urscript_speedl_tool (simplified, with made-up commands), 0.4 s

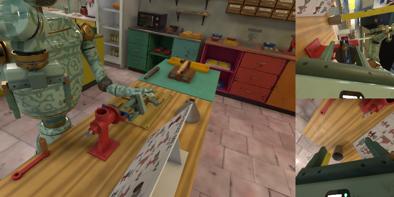R -251 282 380, 0 100 0, 82 0 57, 110. L -40 472 642, -42 -1 -91, -34 -93 17, 55. Base. Camera 622, 5 51 86, 99 -10 0

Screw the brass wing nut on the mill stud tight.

right: speedl(in_tool([0.000, 0.000, 0.000, 0.00, 0.00, 0.00]), a=5)
right: rq_move(0)
left: speedl(in_tool([0.001, 0.001, -0.002, 0.00, 0.00, -0.41]), a=5)
left: rq_move(118)
set_base([0.000, 0.000, 0.000])
